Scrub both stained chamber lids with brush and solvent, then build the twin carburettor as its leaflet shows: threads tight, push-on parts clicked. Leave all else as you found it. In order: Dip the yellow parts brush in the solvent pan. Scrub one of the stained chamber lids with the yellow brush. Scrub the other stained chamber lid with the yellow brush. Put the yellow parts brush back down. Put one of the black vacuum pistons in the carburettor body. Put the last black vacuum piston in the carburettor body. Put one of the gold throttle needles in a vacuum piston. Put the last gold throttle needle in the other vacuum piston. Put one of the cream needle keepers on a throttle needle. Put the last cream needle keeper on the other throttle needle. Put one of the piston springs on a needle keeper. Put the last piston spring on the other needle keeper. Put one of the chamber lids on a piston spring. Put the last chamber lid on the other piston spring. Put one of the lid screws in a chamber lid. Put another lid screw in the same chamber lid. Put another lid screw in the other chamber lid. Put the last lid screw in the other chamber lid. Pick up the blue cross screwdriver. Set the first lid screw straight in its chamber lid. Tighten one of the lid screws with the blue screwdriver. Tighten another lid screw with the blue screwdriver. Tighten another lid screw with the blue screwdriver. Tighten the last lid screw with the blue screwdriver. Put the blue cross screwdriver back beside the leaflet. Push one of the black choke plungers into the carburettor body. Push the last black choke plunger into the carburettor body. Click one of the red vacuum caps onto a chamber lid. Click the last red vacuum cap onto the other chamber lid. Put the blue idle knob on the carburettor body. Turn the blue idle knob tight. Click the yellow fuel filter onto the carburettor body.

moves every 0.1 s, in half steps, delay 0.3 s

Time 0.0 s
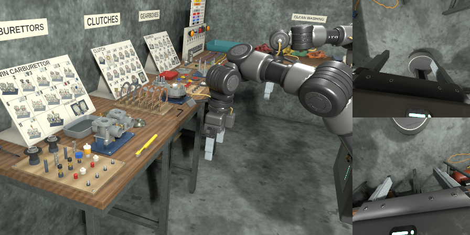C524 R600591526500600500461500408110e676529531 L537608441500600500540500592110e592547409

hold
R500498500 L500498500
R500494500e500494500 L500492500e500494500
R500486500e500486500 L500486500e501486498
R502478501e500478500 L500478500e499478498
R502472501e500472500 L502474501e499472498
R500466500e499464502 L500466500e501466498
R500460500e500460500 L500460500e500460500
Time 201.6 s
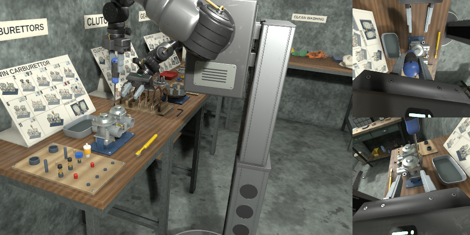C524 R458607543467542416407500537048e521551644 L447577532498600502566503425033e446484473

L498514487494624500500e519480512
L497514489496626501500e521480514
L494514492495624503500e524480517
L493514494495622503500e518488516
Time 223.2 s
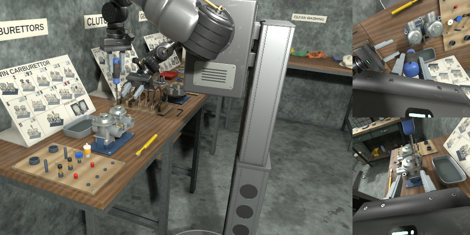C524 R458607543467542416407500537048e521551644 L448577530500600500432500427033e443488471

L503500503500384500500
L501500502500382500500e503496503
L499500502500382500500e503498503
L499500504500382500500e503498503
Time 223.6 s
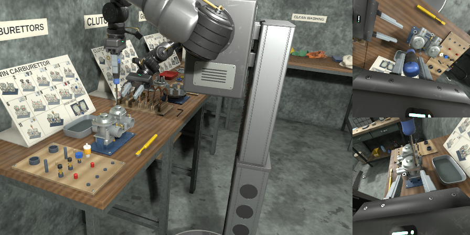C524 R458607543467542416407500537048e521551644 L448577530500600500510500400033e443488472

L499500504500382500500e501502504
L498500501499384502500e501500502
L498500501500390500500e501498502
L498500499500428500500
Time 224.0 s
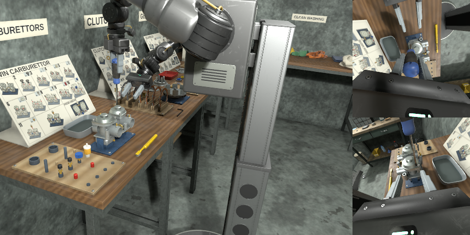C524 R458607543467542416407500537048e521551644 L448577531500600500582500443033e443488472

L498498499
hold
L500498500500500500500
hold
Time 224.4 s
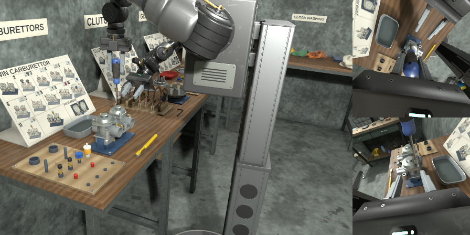C524 R457607543467542416407500537048e521551644 L448577531500600500600500492033e443488473

hold
L497504503
L494508507
L494510507
L494512505
hold
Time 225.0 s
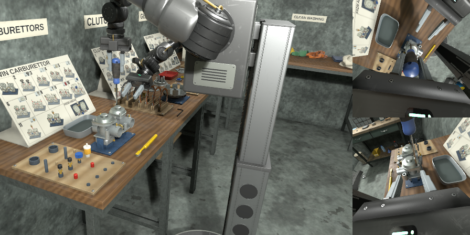C524 R458607543467542416407500537048e521551644 L447577532501600499600499492033e444489474

hold
L495512503503500503500
hold
L495512503503508503500
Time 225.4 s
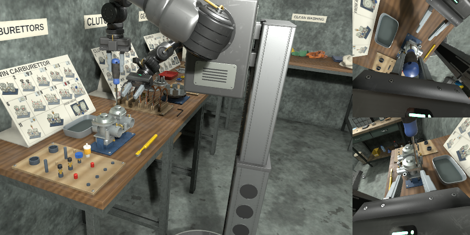C524 R458607543467542416407500537048e521551644 L447577532501600498600499492033e444489474

L497514503503550503500
L499514502503594503500
L501514502506616502500e511478499
L501516502506622502500e511476497
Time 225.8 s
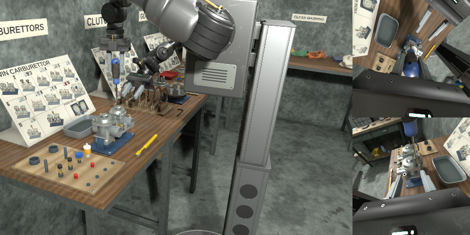C524 R458607543467542416407500537048e521551644 L447577532502600498599498486033e444488475

L502516501504622499500e509478496
L502514501504622499500e507480496
L502514501505622497500e507482496
L502514501505622497500e509484496
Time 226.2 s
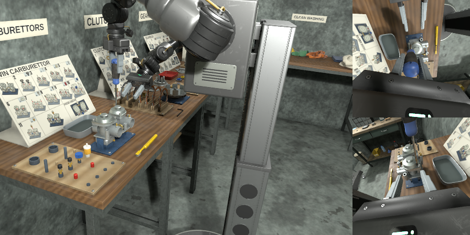C524 R458607543467542416407500537048e521551644 L448577531500600498557498418033e448482476

L502516501503624497500e509484496
L502516501504624495500e509486498
L502516501504622495500e497498495
L502516501502624492500e490506491
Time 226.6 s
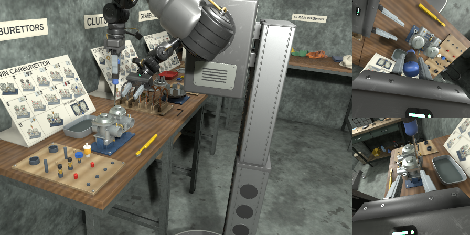C524 R458607543467542416407500537048e521551644 L447577530498600498474498404033e452476476

L500516500502624492500e486512492
L502516501500622492500e480518490
L502516501500622492500e485516494
L502516501498622491500e488514497
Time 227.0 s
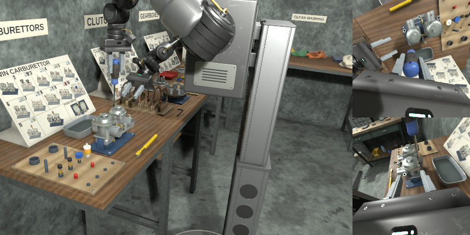C524 R458607543467542416407500537048e521551644 L446578530497600499409496459033e454474476

L502516501498624491500e490514499
L504516501496624493500e491514504
L504516499495622494500e491518504
L504516499495624494500e498512508
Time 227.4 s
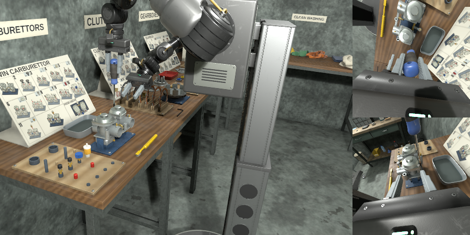C524 R458607543467542416407500537048e521551644 L445578530497600501410497544033e453474475

L502516499493622494500e512500516
L502516499493614496500
L503516497494574498500
L504516495494528498500
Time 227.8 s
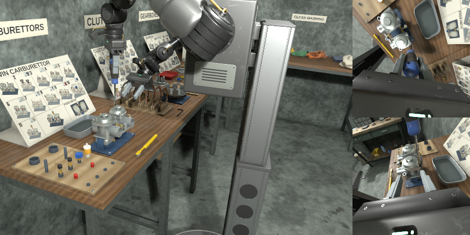C524 R458607543467542416407500537048e521551644 L445578531498600502477497597033e453474475

hold
hold
L500506492495488496500
L503498490495468496500
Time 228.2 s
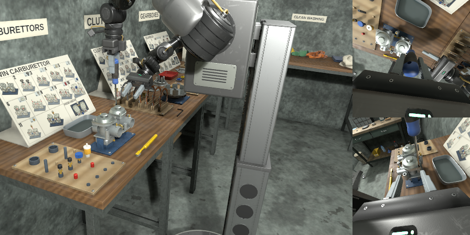C524 R458607543467542416407500537048e521551644 L445578532499600502520498598033e455473477

L503496490496436499500
L503496488496410499500
L501498490498394501500
L500498492498394501500
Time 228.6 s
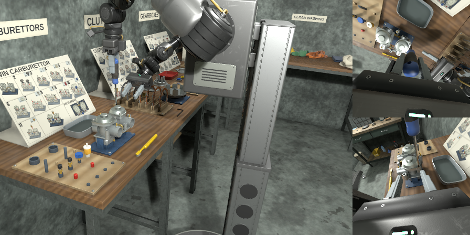C524 R457607543467542416407500537048e521551644 L445577532500600501504499600033e454474476

L502500494498392499500
L502502494500394500500
L503502497499392502500
L503500497498392501500e488518499
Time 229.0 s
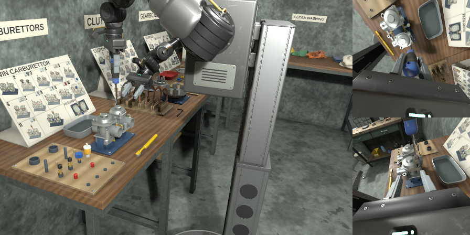C524 R458607543467542416407500537048e521551644 L446577530500600500435500576033e449478473

L503500497498392501500
L505500497498394501500
L505500497498392501500
L503502497498392499500
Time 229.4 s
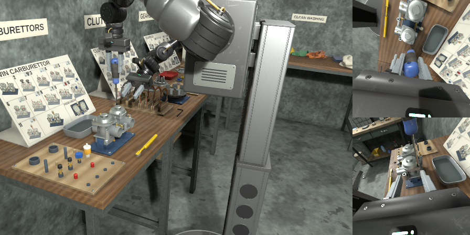C524 R458607543467542416407500537048e521551644 L447577530500600501400500507033e445483471

L502502499496392499500
L502502499496392499500e500512513
L502502499496392499500e508498515
L501500498494400498500
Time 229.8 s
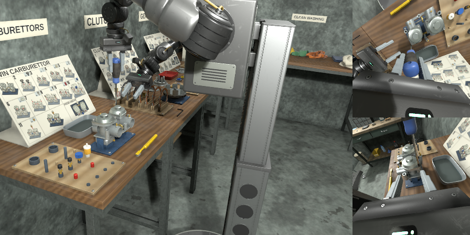C524 R458607543467542416407500537048e521551644 L448577531500600502424501435033e442488471

L501500496494436500500
L502502494494474500500
hold
hold
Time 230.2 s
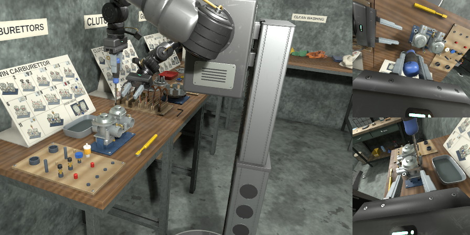C524 R458607543467542416407500537048e521551644 L448577532500600503488503401033e442489471

hold
hold
L508504494
L515508492
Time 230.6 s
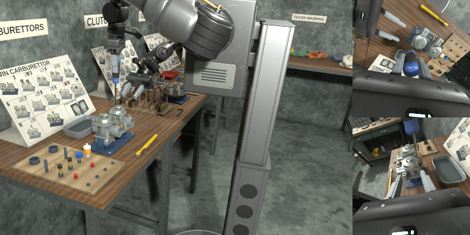C524 R458607543467542416407500537048e521551644 L448577532499600502493502400033e442489472

L515512492
L510516493
hold
hold
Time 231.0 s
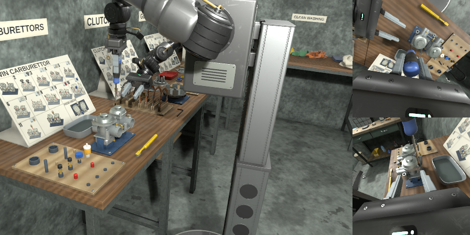C524 R458607543467542416407500537048e521551644 L449577531497600502493502400033e442489472

L504516495
hold
L504516493495510494500
L503518490493550494500
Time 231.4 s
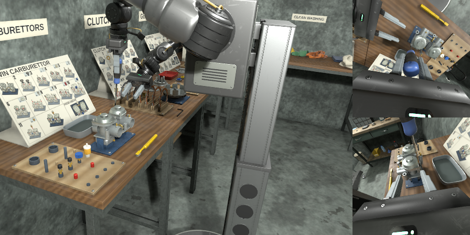C524 R458607543467542416407500537048e521551644 L449577531497600502493502400033e442489472

L501518488493594494500e508488507
L500520487493618496500e513480506
L497520489493622496500
L496520491492622498500
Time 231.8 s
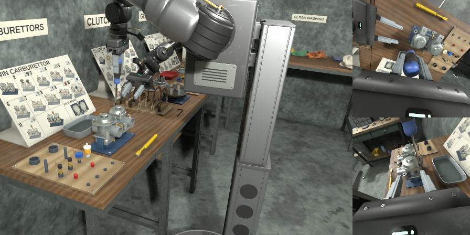C524 R458607543467542416407500537048e521551644 L449577530498600502460501408033e443487471

L494520492494622498500
L493520496494622498500
L492520498497622497500
L494520500496624499500e520484518
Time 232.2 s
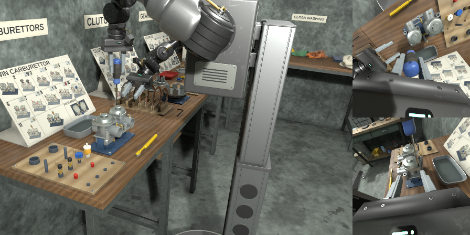C524 R458607543467542416407500537048e521551644 L448577529499600501404499471033e446481471

L495520503497624497500e522484519
L496522507499622498500e521488521
L498522508499614498500e506504514
L500522506499576498500e493516508
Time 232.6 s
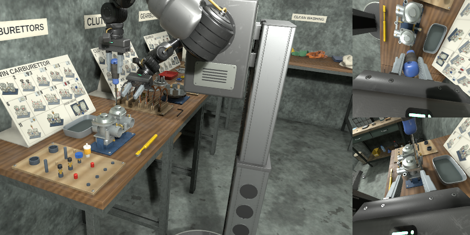C524 R458607543467542416407500537048e521551644 L446577528499600500416499555033e450476473

L501522502499532496500
hold
L504522501
L506520502
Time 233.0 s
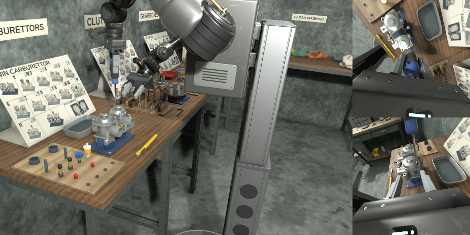C524 R458607543467542416407500537048e521551644 L445577529498600499456500590033e452475475

L506512502
L504502501
L504492501
L504484501
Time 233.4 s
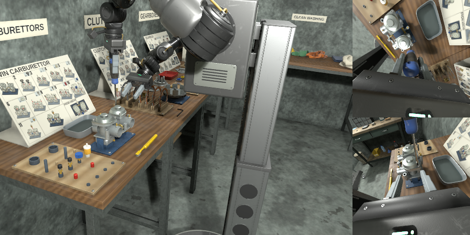C524 R458607543467542416407500537048e521551644 L445577529498600500456499590033e452475475

hold
L502494499
hold
hold
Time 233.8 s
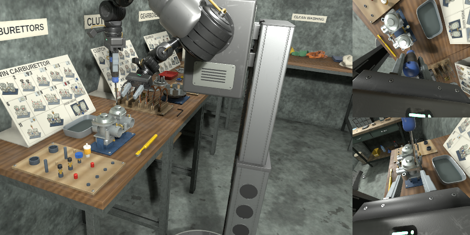C524 R457607543467542416407500537048e521551644 L445575530500600500457500590033e452474474

hold
hold
hold
L501500498
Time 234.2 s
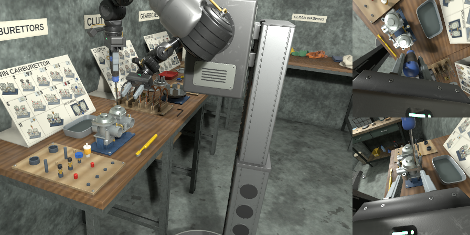C524 R457607543467542416407500537048e521551644 L445575530500600500457500590033e452474474

hold
hold
hold
L501500498500452500500
L503500497499406502500
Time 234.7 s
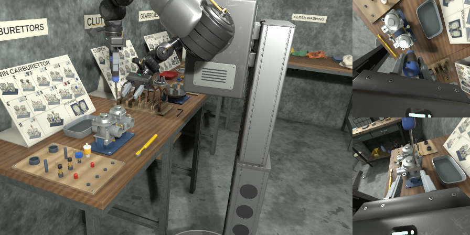C524 R458607543467542416407500537048e521551644 L445575529500600500457500590033e452474474

L505500497499386502500
L504500499498384501500
L504502501496384501500
L501502504496384501500
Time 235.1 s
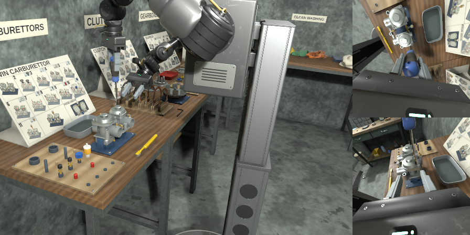C524 R458607543467542416407500537048e521551644 L446575529500600499423500564033e449477472

L500502506496384501500
L500502506498384499500
L501500502498384499500e486524498
L502500501500382500500e488516492
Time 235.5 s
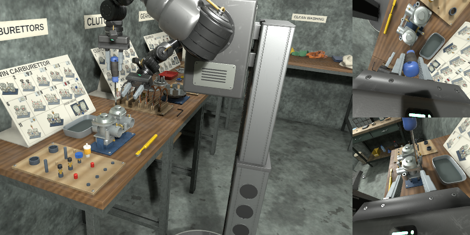C524 R458607543467542416407500537048e521551644 L446575530501600497401500485033e446483474

L504500501500386500500e492508491
L503498503500386500500e492508491
L501498502500386500500e494502492
L501500502500384500500
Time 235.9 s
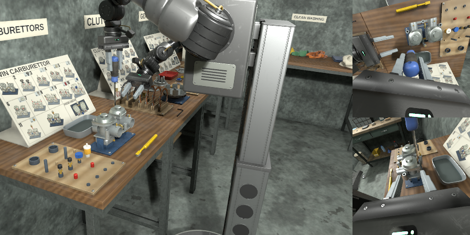C524 R457607543467542416407500537048e521551644 L446575530504600498446500416033e444487472

L499500502500382500500e496502493
L499500502500384500500
L499498504500384500500e499496496
L499500502501384498500e499498498
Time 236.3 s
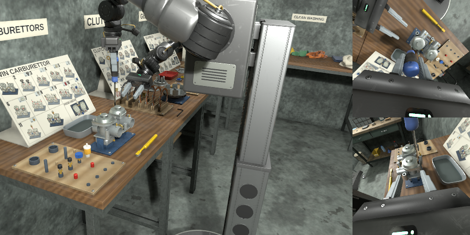C524 R458607543467542416407500537048e521551644 L447575531504600501527500404033e442489470

L498500501500382500500e501498498
L498500501500384500500e500500500
L498498501500386500500e503496503
L496498501500384500500e505494504
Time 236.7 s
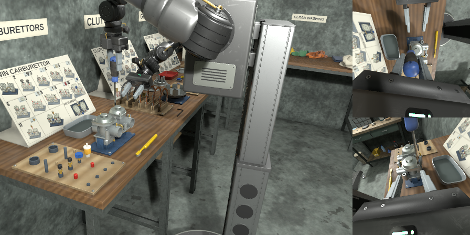C524 R458607543467542416407500537048e521551644 L446575532502600504590500457033e442489469

L496500499500384500500
L499498498500392500500
L499500498501432498500
L498500499500474500500e499500502
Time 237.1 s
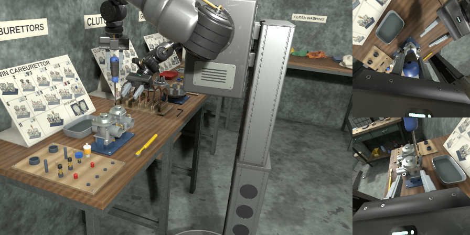C524 R458607543467542416407500537048e521551644 L445575532498600504592500539033e442489470

hold
hold
hold
hold
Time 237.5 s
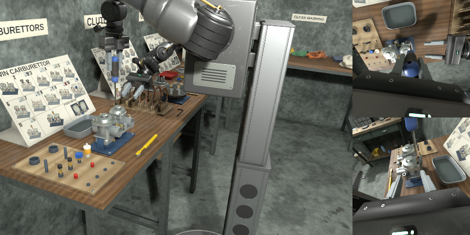C524 R457607543467542416407500537048e521551644 L445575532497600503569500573033e442490471

L501504498
L501510498500498500500
L500512500
L500510500
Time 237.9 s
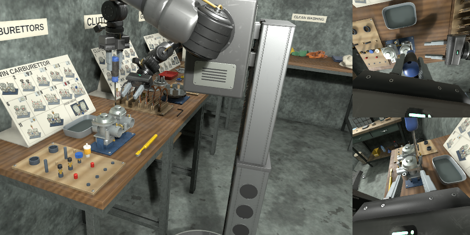C524 R458607543467542416407500537048e521551644 L445575532497600503569500573033e441490471

L501510498
hold
hold
L500510500499550498500
